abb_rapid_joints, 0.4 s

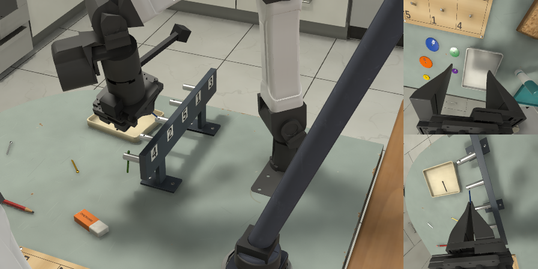R joints 42 5 106 76 108 -40, 285 -204 112, 11 -31 -94, -99 9 -15, 2. L joints -2 26 76 80 85 0, 397 294 109, -3 -9 -100, -3 100 -9, 75. Camera -222 607 727, 37 -73 -58, -90 -44 -1
T_ROB_R: MoveAbsJ [41.9,5.3,106.2,75.9,107.8,-40.4], vmax, fine, tool0;
T_ROB_R: g_MoveTo 2.5;
T_ROB_L: MoveAbsJ [-1.5,26.1,75.6,80.0,84.9,0.3], vmax, fine, tool0;
T_ROB_L: g_MoveTo 75.0;

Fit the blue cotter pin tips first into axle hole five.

T_ROB_R: MoveAbsJ [41.2,5.3,106.2,75.9,107.8,-39.5], vmax, fine, tool0;
T_ROB_R: g_MoveTo 0.0;
